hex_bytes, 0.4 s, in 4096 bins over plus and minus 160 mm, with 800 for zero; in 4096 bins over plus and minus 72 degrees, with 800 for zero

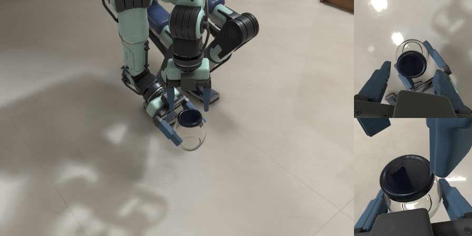R 6 676 701, 65 48 -59, -67 0 -74, 87. L 7 576 690, 0 100 0, -100 0 4, 75. Camera 898, -3 67 74, 100 4 0

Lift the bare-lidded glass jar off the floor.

8008007FF8008008002CD7F77F398480080080033C
